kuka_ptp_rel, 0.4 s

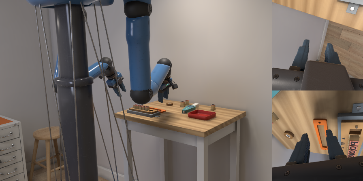R joints -18 -6 119 11 -89 -70, 444 -53 90, 32 31 -89, -95 5 -32, 37. L joints 2 -25 136 0 -78 -93, 388 227 105, 53 2 -85, -85 2 -53, 37. Torso joints 698. Base. Camera -938 -1135 475, 72 67 -19, 68 -74 -4

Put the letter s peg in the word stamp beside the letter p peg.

R: PTP_REL {A1 2.07, A2 9.28, A3 -10.07, A4 -17.77, A5 1.28, A6 -5.74}
